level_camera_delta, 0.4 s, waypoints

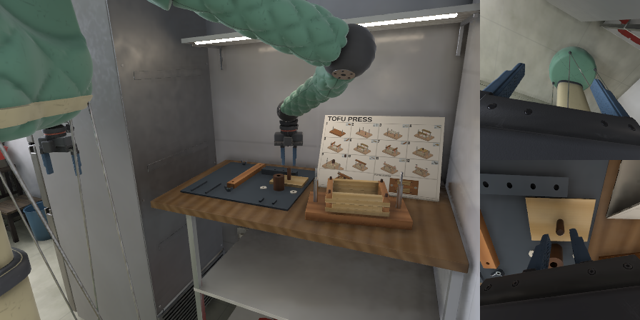R 179 369 1183, 0 100 0, 97 0 -23, 32. L -621 300 989, 0 100 0, 96 0 -26, 110. Base. Camera 1265, -2 28 96, 100 5 0

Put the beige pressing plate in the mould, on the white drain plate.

R501544500 L500500500 B500500500
